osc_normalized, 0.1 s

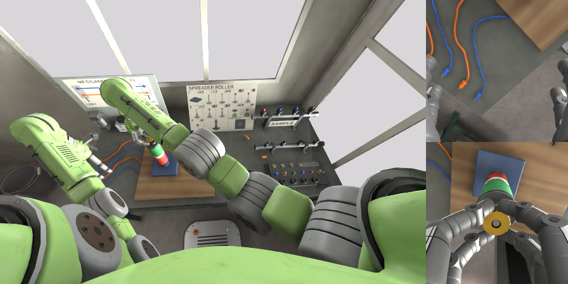R 480 247 291, 0 0 -100, 22 -97 0, 2, tips 19 -9 147, 18 9 146, -18 10 146, -18 -11 146. L 407 472 242, 4 -5 -100, -75 -66 0, 126, tips 18 74 147, 18 -74 147, -18 -74 147, -18 74 147. Base. Camera 102 -1 846, 53 -4 -85, -7 -100 0

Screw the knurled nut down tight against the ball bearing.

[-0.002, 0.002, 0.000, -0.001, 0.001, 0.034, 0.85, 0.000, -0.016, 0.000, 0.000, 0.020, 0.003, 0.000, 0.019, 0.002, 0.000, -0.016, 0.000, 0.000, 0.000, 0.000, 0.000, 0.000, 0.000, -1.00, 0.000, 0.000, 0.000, 0.000, 0.000, 0.000, 0.000, 0.000, 0.000, 0.000, 0.000, 0.000, 0.000, 0.000, 0.000]
